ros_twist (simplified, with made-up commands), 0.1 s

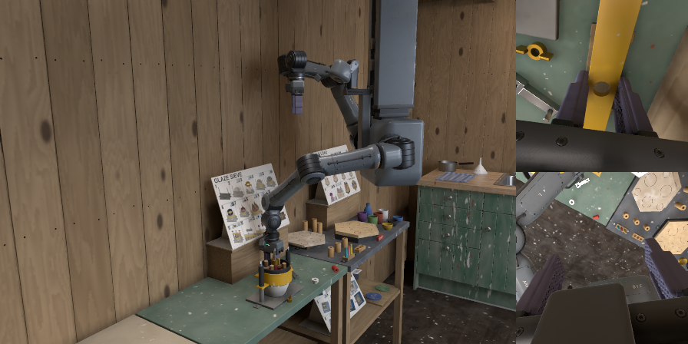R 392 5 693, 0 0 -100, 0 -100 0, 94. L 513 74 36, 0 0 -100, 77 -64 0, 31. Base. Camera 632 1813 774, -4 -98 -18, -100 4 -2

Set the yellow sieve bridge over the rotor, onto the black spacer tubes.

right_twist: {linear: {x: 0.000, y: 0.000, z: 0.000}, angular: {x: 0.00, y: 0.00, z: 0.00}}
right_gripper: {position: 0.094}
left_twist: {linear: {x: -0.002, y: 0.057, z: 0.187}, angular: {x: 0.00, y: 0.00, z: 0.00}}
left_gripper: {position: 0.000}
cmd_vel: {linear: {x: 0.000, y: 0.000}, angular: {z: 0.00}}
